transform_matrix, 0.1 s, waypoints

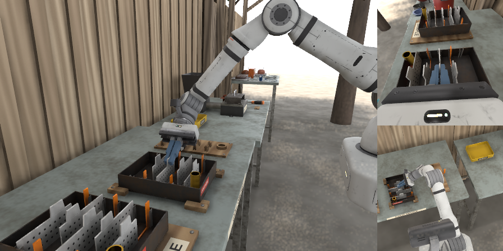R 629 293 73, -9 82 -57, 99 10 0, 3. Base. Camera 291 877 372, 41 -87 -28, -90 -43 0
matrix: -0.058 0.994 -0.087 0.629 0.568 0.105 0.817 0.293 0.821 -0.002 -0.570 0.073; gripper: 0.003
base: 0.000 0.000 0.000

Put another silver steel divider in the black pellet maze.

matrix: -0.061 0.994 -0.088 0.629 0.572 0.108 0.813 0.293 0.818 -0.001 -0.575 0.071; gripper: 0.019
